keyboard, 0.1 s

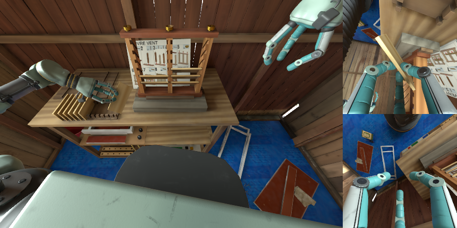R 331 175 338, 1 100 0, -44 1 90, 49, tips 0 -33 147, 28 16 147, -28 16 147. L -292 407 427, 74 66 16, -56 45 70, 12, tips 0 10 148, 13 -9 146, -14 -9 147. Base. Camera 561, 0 80 61, 100 0 0

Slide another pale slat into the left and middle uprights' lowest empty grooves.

R> x1 L> d5 r9 s4 i7 e4 j3 x12
